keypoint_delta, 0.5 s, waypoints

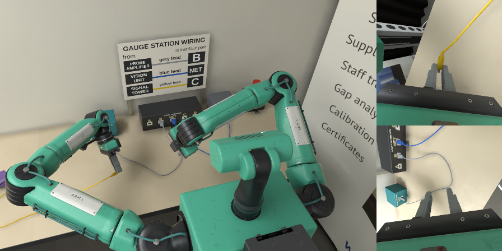R -11 874 829, -20 87 45, 58 48 -66, 32. L -243 969 801, 36 81 -46, -49 58 64, 11. Base. Camera 1927, 2 67 74, 100 -3 0

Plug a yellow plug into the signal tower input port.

R424534481455480493470489520 L577511566571444475560448502 B500500500
